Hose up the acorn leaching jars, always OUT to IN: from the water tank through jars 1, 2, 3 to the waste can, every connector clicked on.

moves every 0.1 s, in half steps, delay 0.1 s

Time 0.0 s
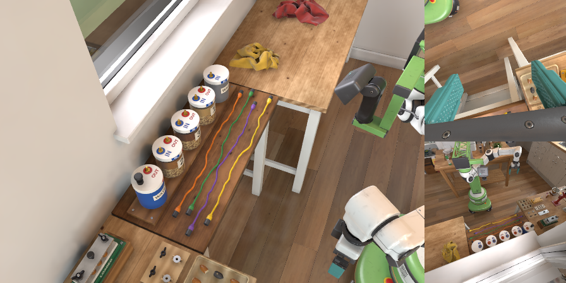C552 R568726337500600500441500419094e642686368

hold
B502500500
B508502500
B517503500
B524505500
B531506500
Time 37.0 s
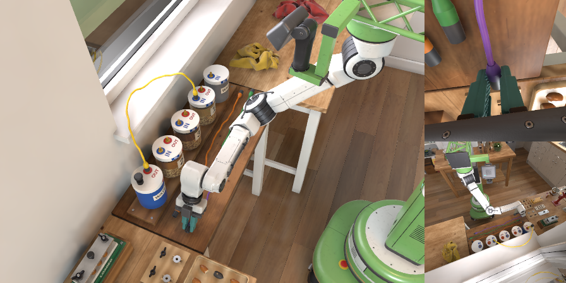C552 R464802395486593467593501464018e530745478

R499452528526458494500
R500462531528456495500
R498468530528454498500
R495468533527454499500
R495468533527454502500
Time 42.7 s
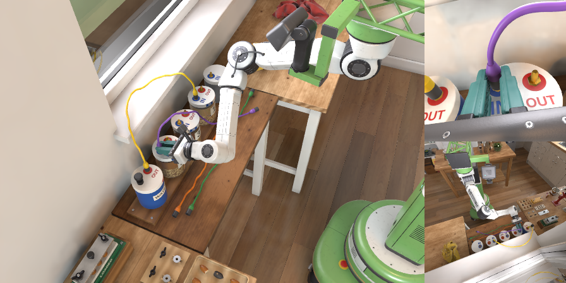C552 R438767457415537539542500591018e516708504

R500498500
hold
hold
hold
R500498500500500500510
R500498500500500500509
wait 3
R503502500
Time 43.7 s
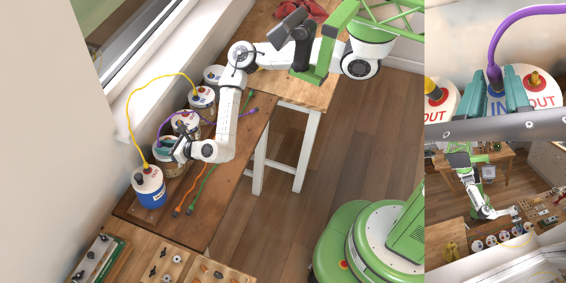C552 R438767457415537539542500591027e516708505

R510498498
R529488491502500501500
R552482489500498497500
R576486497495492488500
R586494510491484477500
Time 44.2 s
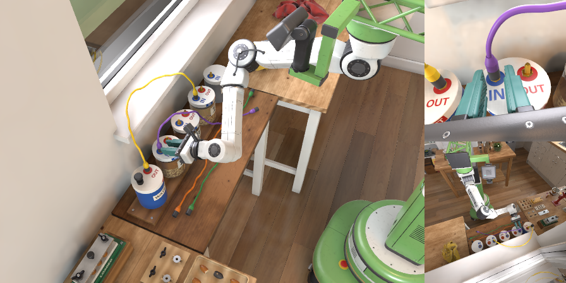C552 R446765455415538537540500592027e517708506

R581502519487478466500e529460586
R571508524488476458500
R567512529490474457500
R566516533491472455500
R565516537492472454500
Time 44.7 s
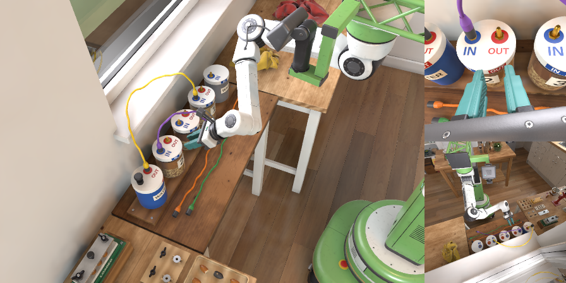C552 R466766461428567515520499598027e525698527

R563516540494474455500
R561516542498474456500
R560516546501474456500
R559516548502474454500
R558516549504474456500
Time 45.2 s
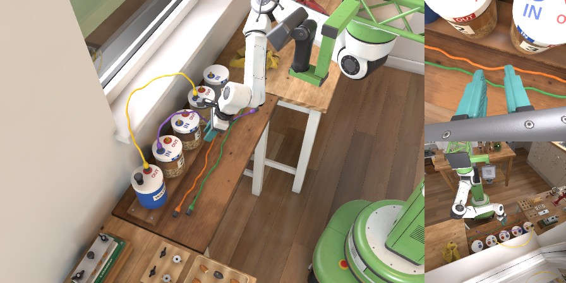C552 R483771472459591499495499600027e537683543

R555514550505474457500
R552514553508476457500e508450497
R551514554509476458500e504474495
R551516557512474458500e498490496
R550514559515474458500e496510499
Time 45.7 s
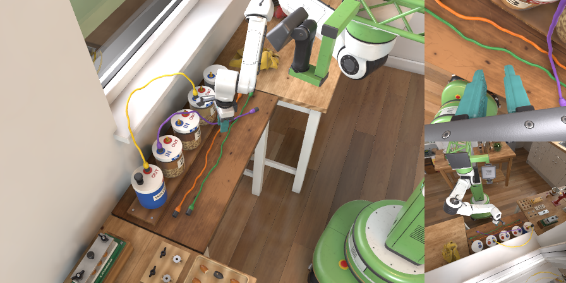C552 R497775485496600499472499596027e541668543

R551514560517474459500
R552516565518474457500
R553518577518476463500
R557528593514484475500e522524527
R561536607509490487500e554536557
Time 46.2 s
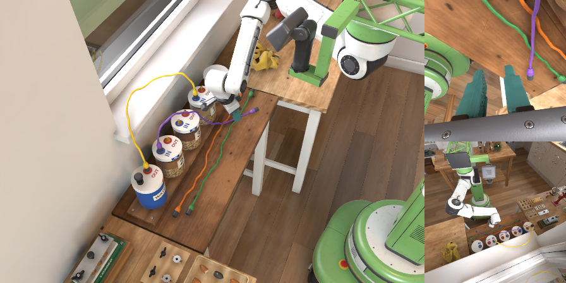C552 R511779503529594516451500587027e540670543

R558542610e566532562
R552548605e564522552
R543552595e563532546
R534554574e561554542
R525546545
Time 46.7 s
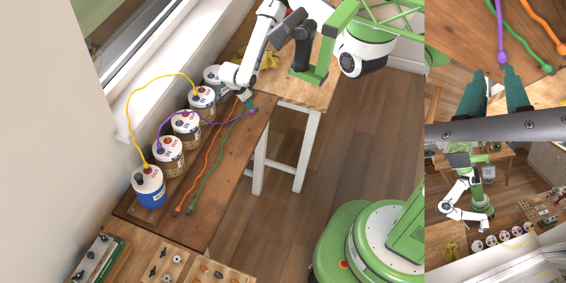C552 R525792530532593519449500586027e555678556

R516534521
R505516507
R502506501
hold
hold
R506512502
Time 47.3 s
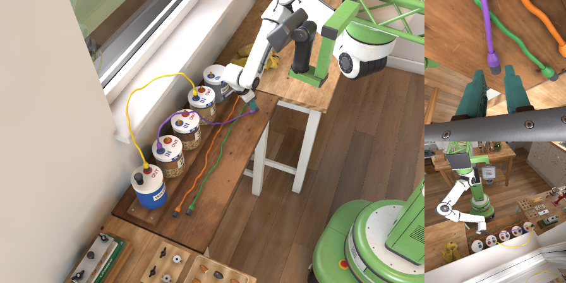C552 R528798534532593519449500586027e561686560

R510526503
R515536505500502500500
R515540507
R513534509
R509524505
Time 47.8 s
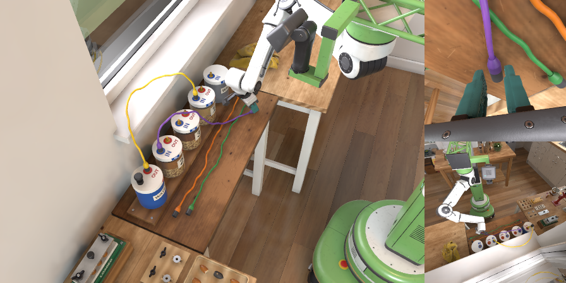C552 R530805536533593519450500586027e562691560

R504512501
hold
hold
R500498500500500500473
hold
hold
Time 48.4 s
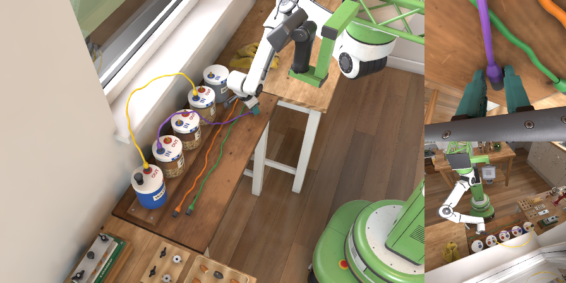C552 R531808536532593519450500586027e562694561

hold
hold
hold
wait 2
R501478498499500502500
R507454495497504503500
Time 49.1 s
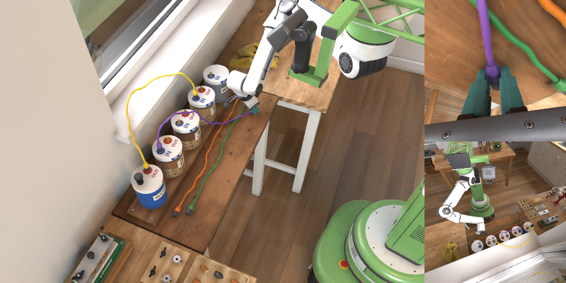C552 R531808536532593519450500586018e562694561

R519440484494516510500
R529440469490526518500e564450526
R532452462489534525500e583468529
R528466461489538528500e594492528
R524474460491540529500e597508525
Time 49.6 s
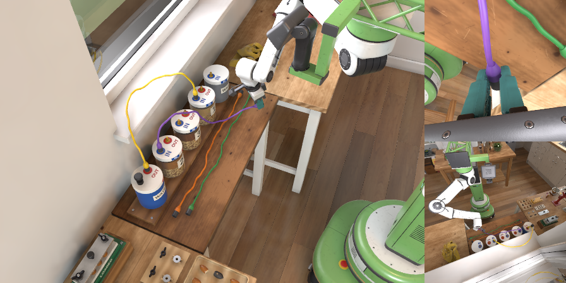C552 R536795531523597509465499594018e576683566

R515470461492542530500e592512518
R501466462495542530500
R489464467498540530500
R475464476501536527500
R469468487502532525500e506486500
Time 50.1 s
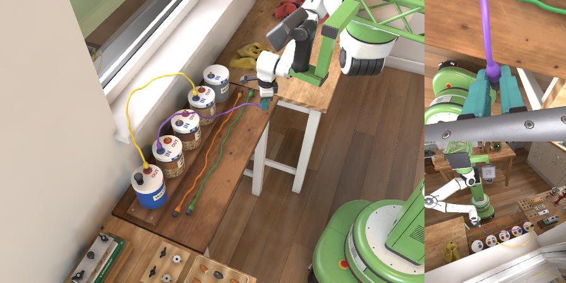C552 R539787521497600500502500600018e598687570

R468476494502526523500e437398488
R471478497503522518500e403362475
R469476502503520518500e415388467
R458470503505524525500e441434471
R445462506508528531500e459466481
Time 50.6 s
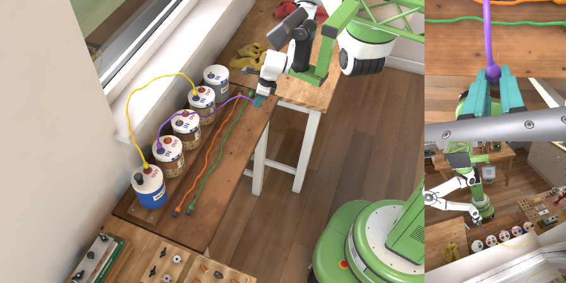C552 R530780519478597506525500597018e585668566

R433458511513526537500e484512500
R425456514517522541500e512564520
R418454519519516545500e526602525
R414452521522508545500e516594519
R411452524522500545500e501566508
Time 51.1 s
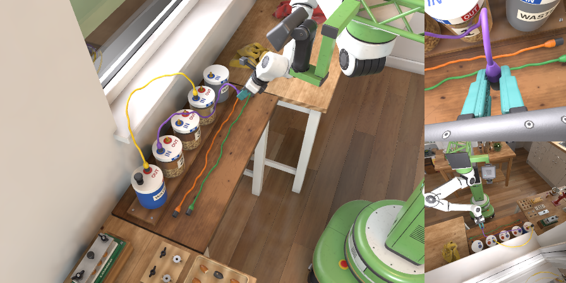C552 R512769522450583524544500590018e582674567

R410456523522496545500e495564503
R411460524521494547500e506586502
R411464527521496547500e501584498
R410474528517498538500e487562494
R414488527512498526500e474538491
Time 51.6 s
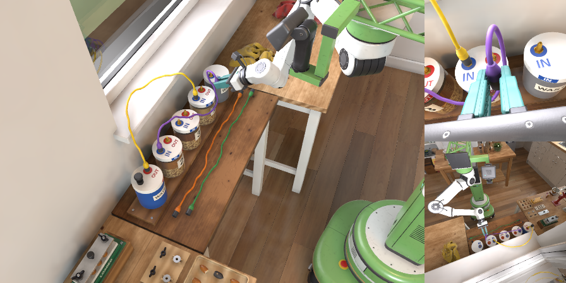C552 R489758529422550536543501590018e583693568

R435504524507498514500e474522491
R460514516
R481510507
hold
hold
